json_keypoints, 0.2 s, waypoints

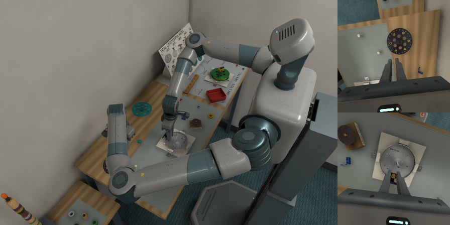R 492 20 37, 0 0 -100, -14 99 0, 20. L 632 237 107, 0 0 -100, 100 0 0, 13. Base. Camera 85 754 1139, 33 -59 -73, -87 -49 -1
{"right": {"points": [491.4, 19.5, 157.3, 494.4, -0.2, 37.3, 489.0, 39.3, 37.3]}, "left": {"points": [632.0, 237.3, 227.4, 648.1, 237.2, 107.4, 615.4, 237.1, 107.5]}, "base": [0.0, 0.0, 0.000]}

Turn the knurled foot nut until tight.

{"right": {"points": [493.6, 14.6, 156.7, 507.6, 0.5, 36.7, 479.6, 28.9, 36.8]}, "left": {"points": [632.0, 237.2, 227.6, 648.2, 237.2, 107.6, 615.4, 237.1, 107.7]}, "base": [0.0, 0.1, 0.000]}
